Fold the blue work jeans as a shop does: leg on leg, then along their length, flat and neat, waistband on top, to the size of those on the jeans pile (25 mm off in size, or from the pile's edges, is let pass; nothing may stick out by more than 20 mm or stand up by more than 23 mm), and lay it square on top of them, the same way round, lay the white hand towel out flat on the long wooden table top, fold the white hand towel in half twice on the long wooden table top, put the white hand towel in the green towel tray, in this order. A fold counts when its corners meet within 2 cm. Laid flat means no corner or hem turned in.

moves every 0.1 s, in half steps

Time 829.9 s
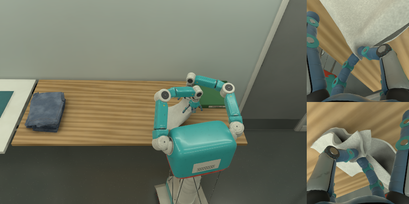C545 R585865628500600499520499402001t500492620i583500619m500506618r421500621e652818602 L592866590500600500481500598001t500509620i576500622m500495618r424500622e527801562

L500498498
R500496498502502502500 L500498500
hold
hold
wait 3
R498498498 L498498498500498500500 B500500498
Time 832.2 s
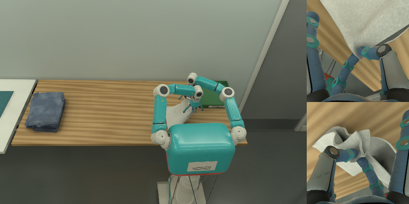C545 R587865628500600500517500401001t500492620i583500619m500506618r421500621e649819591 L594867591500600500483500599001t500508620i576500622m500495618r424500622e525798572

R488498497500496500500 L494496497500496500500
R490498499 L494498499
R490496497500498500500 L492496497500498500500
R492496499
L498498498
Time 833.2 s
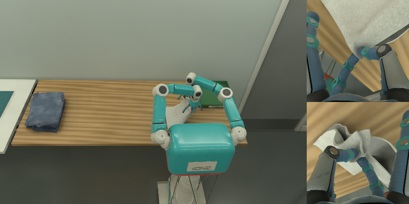C545 R585865628500600500518500402001t500492620i583500619m500506618r421500621e646820590 L592867591500600500481500598001t500508620i576500622m500494618r424500622e524798572

R501498494 L501498494
R503498488 L503498488
R506498483 L506498481
R508498477 L510500477
R511500471 L513502470
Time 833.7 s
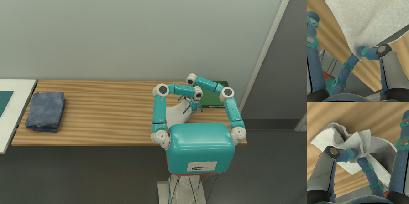C545 R586866624500600500518500402001t500492620i583500619m500506618r421500621e650819590 L593867588500600500481500598001t500508620i576500622m500494618r424500622e524797572

R513504469 L515502466
R515506468 L515504468
R515506468 L513506470
R515506472 L513508472
R513508474 L515508474
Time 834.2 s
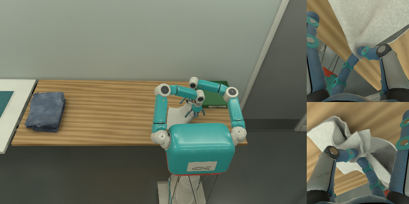C545 R589868617500600500518500402001t500492620i583500619m500506618r421500621e657818591 L596869580500600500481500598001t500508620i576500622m500494618r424500622e528796571

R514510480 L516508480
R514510484 L514510484
R515510488 L515512488
R515512492 L515512492
R517514494 L516514496
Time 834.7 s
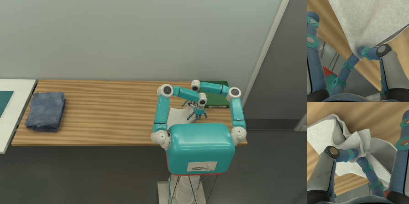C545 R593871613500600500518500402001t500492620i583500619m500506618r421500621e663820591 L600872577500600500481500598001t500508620i576500622m500494618r424500622e532797571

R518516496 L518516496
R518518496 L520518496
R520520496 L520522496
R520522496 L518524496
R518524498 L518524498
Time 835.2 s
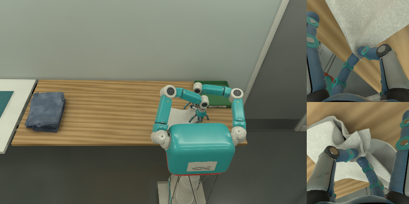C545 R598877613500600500518500402001t500492620i583500619m500506618r421500621e668822591 L605879576500600499481501598001t500508620i576500622m500494618r424500622e538800572

R516524498 L516522498
R516524498500498500500 L516524496
R514524499 L514522499
R512522499 L512522499
R512522501 L510524501
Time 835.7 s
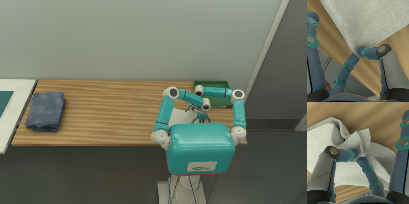C545 R602884613500600500519500402001t500492620i583500619m500506618r421500621e672826592 L609886577500600499481501598000t500508620i576500622m500494618r424500622e543804573

R511524505 L511524505
R511524507 L509524509e509524509
R509524509 L509524509e506536515
R507524513 L507524513e504538516
R506524515 L506522515e501536514
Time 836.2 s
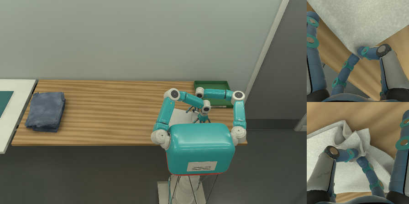C545 R605891615500600500519500402001t500492620i583500619m500506618r421500621e673830592 L612892579500600499481501598000t500508620i576500622m500494618r424500622e545812576

R503522514 L503522514e503528510
R501518514 L501518514e503524508
R502516516 L500518516e503520506
R500516518 L500516518
R498514520 L500514520
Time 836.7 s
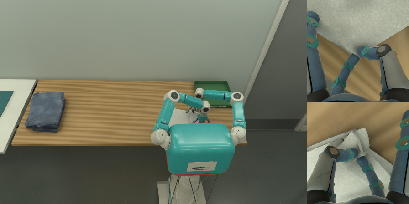C545 R606897620500600500519500402001t500492620i583500619m500506618r421500621e672834593 L612898583500600499481501598000t500508620i576500622m500494618r424500622e546818578

R498512522 L498512520
R498512522 L496512523
R498510522 L498512522
R498508518 L498508518
R500504516 L497504514
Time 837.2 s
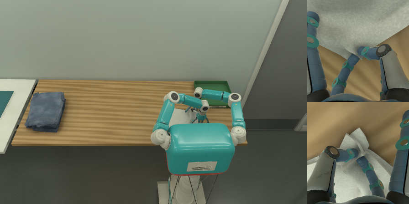C545 R605901626500600500519500402001t500492620i583500619m500506618r421500621e669837594 L612902590500600499481501598000t500508620i576500622m500494618r424500622e546822579

R499502512 L499502510502500500500
R499500506 L501500506
L500498502
R500498500
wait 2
Lt500476481
L502498496t500484488i505500497m500521482r495500497
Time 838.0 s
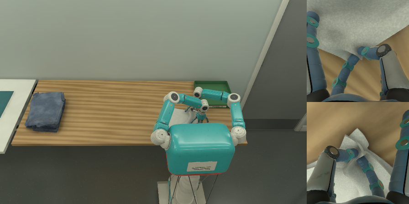C545 R605902628500600500519500402001t500492620i583500619m500506618r421500621e668838594 L612903592500600500481500598000t500508620i576500622m500494618r424500622e546823579

L501498494t500502499i513500493m500500498r488500493
L501496492t500515503i515500491m500483504r485500491
L501496492t500517504m500480505r488500492
L501496494t500515503i510500493m500481505r490500493
L501496494t500505501i507500494m500491502r493500494
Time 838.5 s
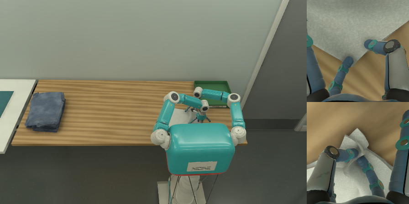C545 R605902628500600500519500402001t500492620i583500619m500506618r421500621e668838594 L612903591500600500481500598033t500525623i591500613m500477623r408500612e546822579

L501496492m500498501
L501496492r499500499
L501494492m500501500
L501492492
L501490490r497500497
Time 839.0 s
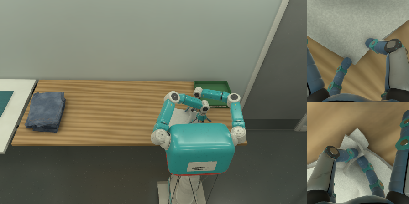C545 R605902628500600500519500402001t500492620i583500619m500506618r421500621e668838594 L612902589500600500481500598036t500525623i596500608m500475623r406500610e546822579

L503488490
L503486490
L503482488r498500498
L501480488
L501478488
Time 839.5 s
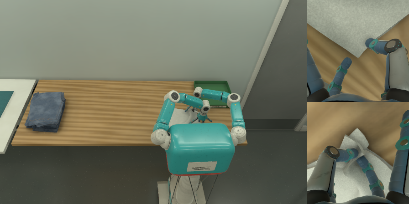C545 R605902628500600500519500402001t500492620i583500619m500506618r421500621e668838594 L613899587500600500481500598036t500525623i596500608m500475623r406500611e546819578

L503478488
L503484490
hold
hold
hold
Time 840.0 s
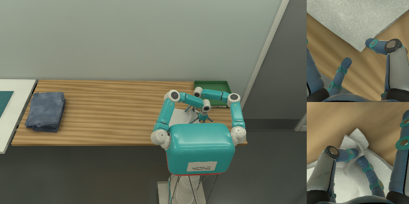C545 R605902628500600500519500402001t500492620i583500619m500506618r421500621e668838594 L613896585500600500481500598036t500525623i596500608m500475623r406500611e546817577

Le496510504
Le491532513
Le486546518
Le484548516
L502504498502500502500t500498499m500503499e493544511
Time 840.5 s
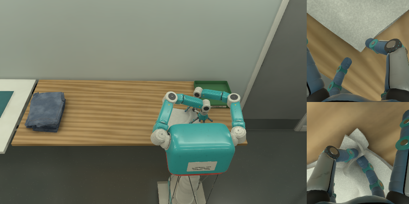C545 R605902628500600500519500402001t500492620i583500619m500506618r421500621e668838594 L613896585500600500481500598036t500525623i596500608m500475623r406500611e543825580

L507522493506500503500t500489496i498500502m500515494r499500499
L513534489510500503500t500497500i500500501m500503500r498500498
L513536487512500503500t500490496i498500502m500515493r499500499
L511528491510500501500t500503502i501500500m500496503r497500497
L506514495506500501500t500502502r498500498
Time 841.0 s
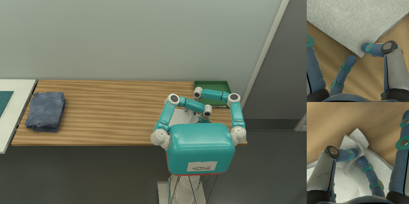C545 R605902628500600500519500402001t500492620i583500619m500506618r421500621e668837594 L616904583498600508481492598015t500516621i594500610m500487619r407500612e548830580

Lm500492504
Lr498500498
Lr498500498
L500498498r498500498
L500500498r498500498
L500502498
L500504498
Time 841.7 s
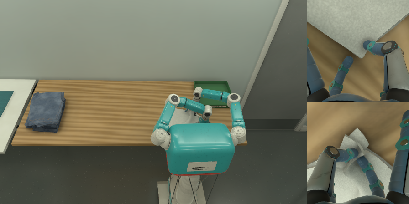C545 R605902628500600500519500402001t500492620i583500619m500506618r421500621e668838594 L616905583498600509481491598027t500520623i596500608m500480623r410500614e548830580

L500504500
L500504500
L500504498
L500502498
L500502498t500501500
